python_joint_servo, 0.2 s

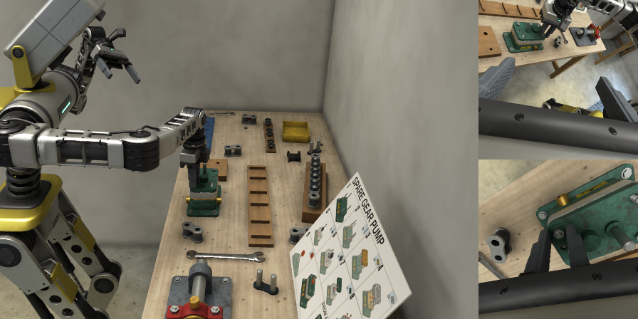R joints 88 8 -96 80 -90 84 -91, 454 22 103, -1 0 -100, 29 96 0, 22. L joints -22 51 86 143 -47 92 15, 220 271 350, 54 -70 -47, -59 -71 37, 110. Torso joints 418. Base. Camera 519 -1202 826, 5 88 -47, 100 -5 2
right.servo_j([1.543, 0.139, -1.667, 1.391, -1.575, 1.469, -1.597])
right.gripper.move(0.022)
left.servo_j([-0.390, 0.889, 1.493, 2.494, -0.812, 1.598, 0.258])
left.gripper.move(0.110)
torso.move(0.418)
base.move(0.000, 0.000, 0.000)

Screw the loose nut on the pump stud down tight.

right.servo_j([1.540, 0.143, -1.663, 1.393, -1.575, 1.467, -2.105])
